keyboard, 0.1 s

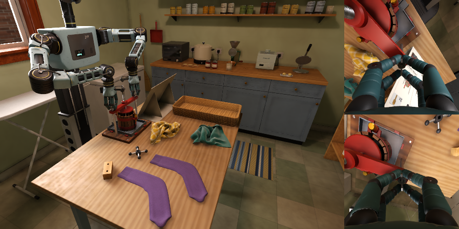R -362 499 1043, 0 100 0, -4 0 -100, 0, tips 19 -6 129, 19 7 129, -19 7 130, -19 -5 130. L -261 498 1258, 0 100 0, -42 0 91, 0, tips 19 7 129, 19 -6 130, -19 -7 129, -19 6 130. Base. Camera 725, 0 47 88, 100 0 0

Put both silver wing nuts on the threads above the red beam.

R> e3 thumb 0 -11 10 index 0 14 18 middle 0 15 20 ring 0 -14 20 L> e3 thumb 0 11 10 index 0 -15 21 middle 0 -15 20 ring 0 15 19
